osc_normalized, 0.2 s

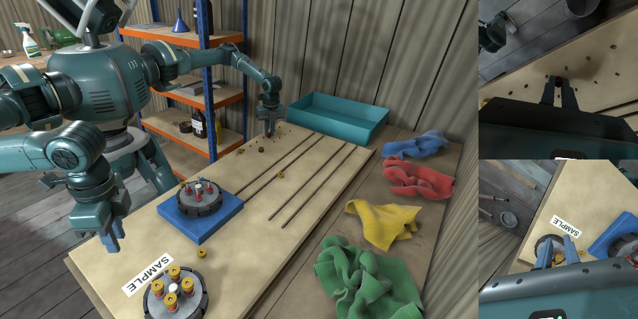R 521 -266 163, 0 -1 -100, -71 71 0, 22. L 370 473 35, 0 0 -100, 63 78 0, 13. Base. Camera 917 -359 567, -54 63 -56, 76 65 -1

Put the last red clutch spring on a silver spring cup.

[0.000, 0.000, 0.000, 0.000, 0.000, 0.000, 0.60, 0.000, 0.000, 0.123, 0.000, 0.000, 0.000, 1.00, 0.000, 0.000, 0.000]
